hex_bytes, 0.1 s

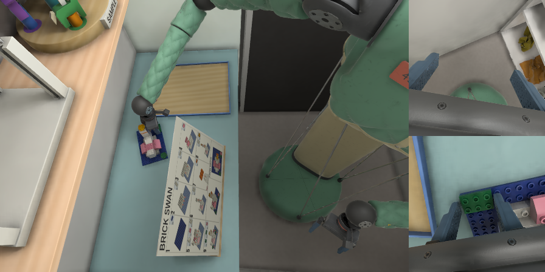R -349 1022 516, 1 100 0, 28 0 -96, 50. L 372 1060 -1, -32 86 -39, -78 0 63, 110. Base. Camera 1049, -10 91 41, 99 11 0

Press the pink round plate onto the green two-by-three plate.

80B7BD79E7F880181D8B1800800800800800800000800800800
